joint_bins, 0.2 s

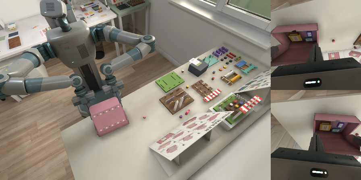R joints 110 25 -111 117 -111 75 105, 643 -87 126, 52 -4 -85, 14 99 4, 2. L joints 95 32 -92 116 -117 84 86, 656 100 125, 52 -4 -85, 0 100 -4, 2. Torso joints 551. Base. Camera 1155 0 941, -55 25 -80, 48 88 -6

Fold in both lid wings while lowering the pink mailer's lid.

124 122 117 145 92 141 157 0 121 131 119 147 90 131 147 0 126 128 128 128
